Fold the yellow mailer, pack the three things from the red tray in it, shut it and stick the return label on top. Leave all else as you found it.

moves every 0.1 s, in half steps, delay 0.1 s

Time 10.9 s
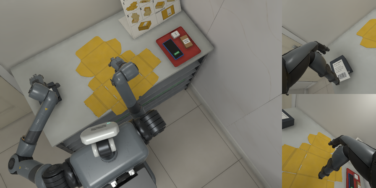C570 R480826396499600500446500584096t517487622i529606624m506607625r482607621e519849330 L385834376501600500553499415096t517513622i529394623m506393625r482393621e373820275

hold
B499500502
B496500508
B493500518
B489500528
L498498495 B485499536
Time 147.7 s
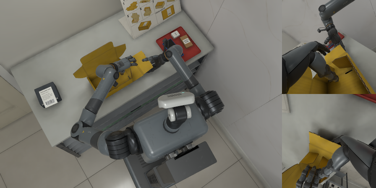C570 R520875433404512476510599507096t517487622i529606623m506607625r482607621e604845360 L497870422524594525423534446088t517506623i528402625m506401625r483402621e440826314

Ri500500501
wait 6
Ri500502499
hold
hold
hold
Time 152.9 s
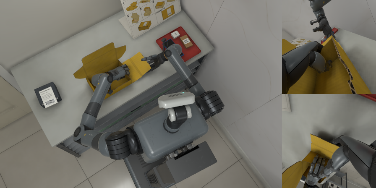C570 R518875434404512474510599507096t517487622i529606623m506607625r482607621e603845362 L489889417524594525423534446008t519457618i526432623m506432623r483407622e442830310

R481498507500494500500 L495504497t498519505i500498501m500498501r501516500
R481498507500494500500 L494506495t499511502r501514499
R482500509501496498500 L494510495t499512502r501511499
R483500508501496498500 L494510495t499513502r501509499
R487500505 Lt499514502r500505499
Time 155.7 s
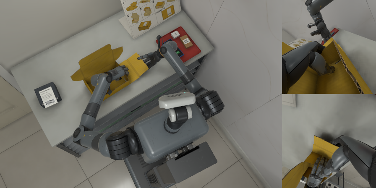C570 R513874436406513469511599508096t517487622i528600625m506607625r482607621e599843368 L488888417524594526423535446032t517478623i526429625m506430624r485429621e442830309

Lt500494499i500504499m500502499r501506500
hold
Ri500498501 Lm500502500r501506500
Ri500497501 Lt500502501
R501500503i500496501 L504510502t500504502i500499501m500500501
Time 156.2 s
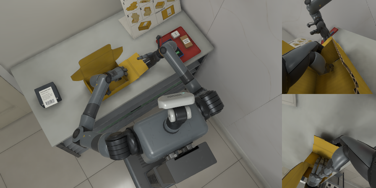C570 R513874436406513469512599508096t517487622i528600625m506607625r482607621e599843368 L486889416524594525423534446021t517470622i525433624m506432624r486435621e441830309

Lr500502500
Lt500504501m500501500r500502500
Ri500497501 L503512499t500505501i500498500m500498500r499494500
R499502502
Lt500506501
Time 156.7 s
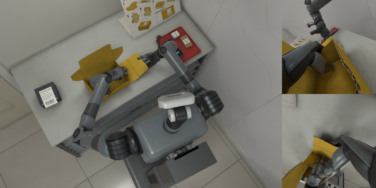C570 R513874436406513469511599508096t517487622i528597626m506607625r482607621e599843368 L487889416524594525423534446023t517471622i526431625m506431624r486433621e442830309

L501512498
hold
Ri500499500 Lt500503501i500503500m500503500r500503500
Lr501509500
Ri500500499
Ri500501500
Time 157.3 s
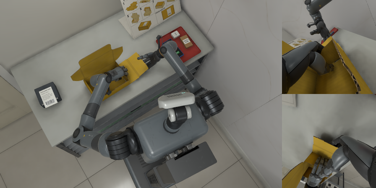C570 R513874436406513469511599508096t517487622i528597626m506607625r482607621e599843368 L487889416524594525423534446022t517471622i525432625m506432625r486432621e442830309

Ri500501500
hold
Ri500497501
Ri500498500
hold
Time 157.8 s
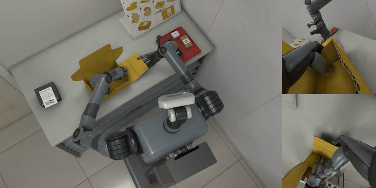C570 R513874436406513469511599508096t517487622i528599626m506607625r482607621e599843368 L487889416524594525423534446021t517471622i525433624m506433625r486437621e442830309

hold
Ri500497501
hold
Ri500496501
Ri500498500
R497500501i500499500 Lt500504501
